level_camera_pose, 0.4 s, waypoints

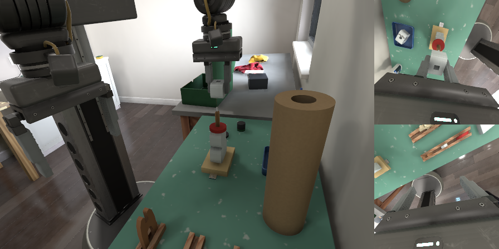R -187 170 275, 0 100 0, -58 0 -82, 110. L 64 181 518, 1 100 0, -93 0 37, 32. Base. Camera 422, -5 48 88, 99 10 0
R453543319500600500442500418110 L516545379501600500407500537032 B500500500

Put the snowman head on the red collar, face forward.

L514549378500600500407500537000
